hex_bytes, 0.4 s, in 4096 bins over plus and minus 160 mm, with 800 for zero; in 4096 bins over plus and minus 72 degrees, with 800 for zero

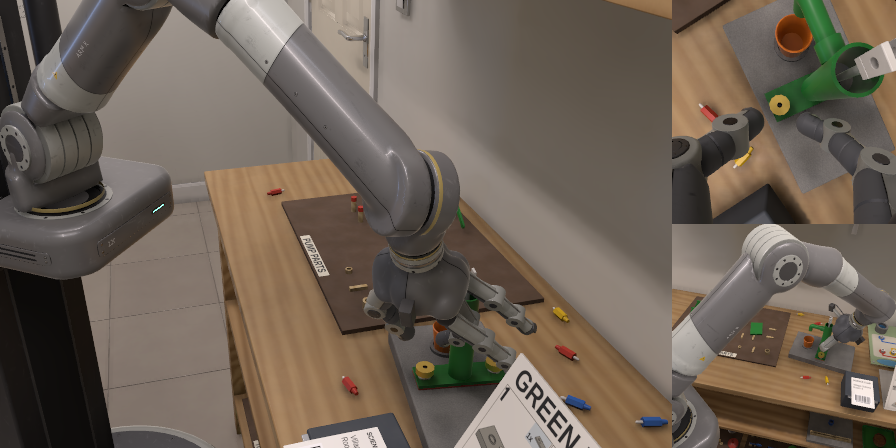R 118 549 757, 16 91 39, 94 -2 -35, 28, tips 0 -30 175, 30 122 158, 0 21 177, -30 122 159. Camera 675, 0 46 89, 100 0 0

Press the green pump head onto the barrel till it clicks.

7CA7DE90E7E080A86EC608007E280D8008207E980085581480081B7DB
